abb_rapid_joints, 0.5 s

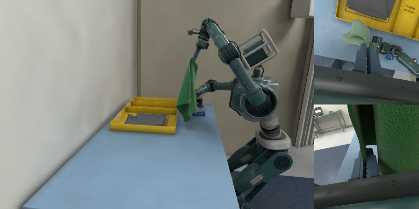R joints 75 51 -88 117 -17 27 -88, 377 14 142, -6 99 -9, 100 6 0, 3. L joints 143 14 -87 73 120 -105 -110, 396 22 433, 34 -6 -94, 6 -99 9, 4. Torso joints 265. Base. Camera 389 1539 555, 14 -95 -26, -99 -15 2
T_ROB_R: MoveAbsJ [75.0,51.3,-87.8,117.4,-16.5,27.2,-88.5], vmax, fine, tool0;
T_ROB_R: g_MoveTo 3.0;
T_ROB_L: MoveAbsJ [143.0,13.8,-87.4,73.5,120.4,-104.8,-109.8], vmax, fine, tool0;
T_ROB_L: g_MoveTo 4.0;
Set_torso [265.5];
Set_base [0.0,0.0,0.0];

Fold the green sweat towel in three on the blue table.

T_ROB_R: MoveAbsJ [81.0,54.6,-91.0,119.1,-18.9,28.2,-83.2], vmax, fine, tool0;
T_ROB_R: g_MoveTo 1.4;
T_ROB_L: MoveAbsJ [143.0,15.1,-87.7,74.5,120.3,-104.7,-107.0], vmax, fine, tool0;
T_ROB_L: g_MoveTo 3.8;
Set_base [-0.1,0.1,0.0];
